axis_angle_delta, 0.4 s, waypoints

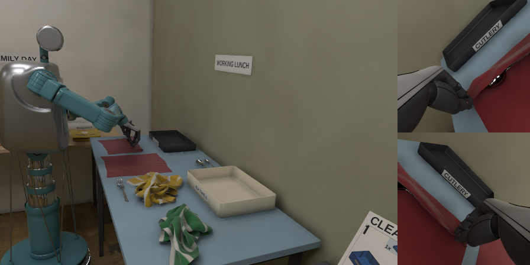R 487 -32 40, 0 0 -100, 100 0 0, 0, tips 15 40 125, 21 49 125, 5 49 125. L 487 219 40, 0 0 -100, -100 0 0, 0, tips 13 -41 125, 21 -46 124, 7 -48 126. Base. Camera 160 -1744 551, 38 89 -24, 92 -38 5

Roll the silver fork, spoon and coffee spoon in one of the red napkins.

right position: -1.1 0.0 -0.4; thumb: 0.3 2.9 -1.3; index: -0.3 -1.9 -1.0; middle: 0.0 -0.8 -0.5
left position: -1.3 0.0 -0.3; thumb: 0.5 -2.8 -1.3; index: -0.2 1.6 -0.8; middle: -0.2 1.0 -0.5
